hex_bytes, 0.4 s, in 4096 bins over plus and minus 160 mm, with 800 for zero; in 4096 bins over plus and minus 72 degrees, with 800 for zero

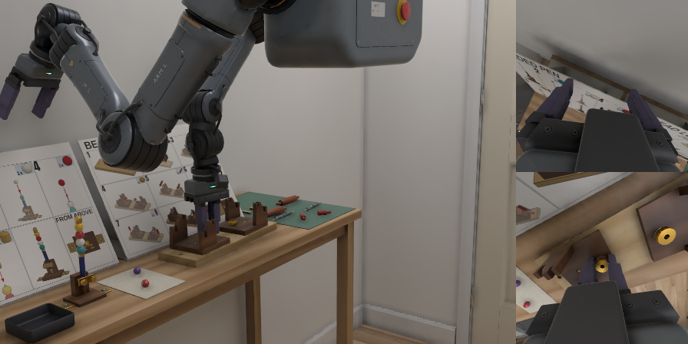R -127 417 1389, 0 100 0, 78 0 63, 23. L -506 120 1300, -51 85 13, 38 8 92, 94. Base. Camera 464, 0 20 98, 100 2 0

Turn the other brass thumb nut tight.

800800800801800A8DFEB800800800800800800000800800800
